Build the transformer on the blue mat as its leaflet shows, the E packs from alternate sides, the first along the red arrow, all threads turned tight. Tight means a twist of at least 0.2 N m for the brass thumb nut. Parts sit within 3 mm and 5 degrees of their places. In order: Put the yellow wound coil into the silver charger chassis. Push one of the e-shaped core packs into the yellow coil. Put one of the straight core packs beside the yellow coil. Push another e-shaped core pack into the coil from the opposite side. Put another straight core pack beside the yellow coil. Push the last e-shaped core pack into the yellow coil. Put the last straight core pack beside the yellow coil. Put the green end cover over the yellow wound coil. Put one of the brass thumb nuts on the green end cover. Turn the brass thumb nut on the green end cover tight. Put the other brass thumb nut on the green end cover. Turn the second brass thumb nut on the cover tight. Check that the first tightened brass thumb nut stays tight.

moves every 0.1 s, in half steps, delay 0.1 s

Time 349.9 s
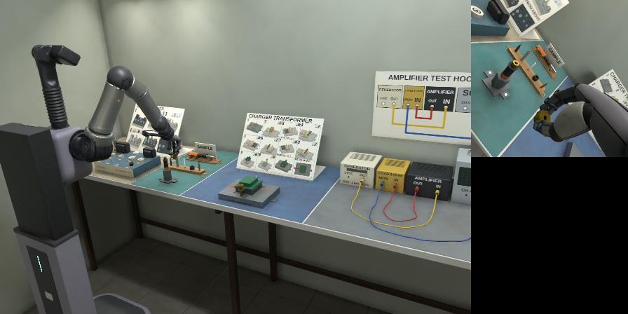C520 R421645669499600501539500592016t513524604i520551605m506554605r491536547e393546601

R544504463t500517494i499495498m499487494e499500502
R544512463e511506498
R535518470e521512491
Ri499495499m498488495
R509506493
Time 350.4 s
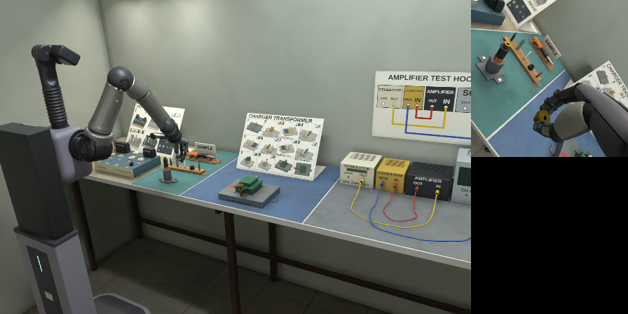C520 R430647661499600500539500592017t512523604i520551604m506554605r491536547e395547599

hold
hold
hold
B502497500
R497498501500498500500 B506490500
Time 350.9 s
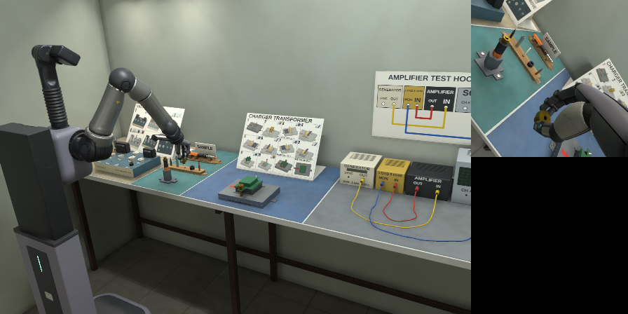C520 R432648660500600500539500592016t512524604i520551605m505554605r491536547e396548599

B511479500
B517469500
B522460500
B526453499
B529446499
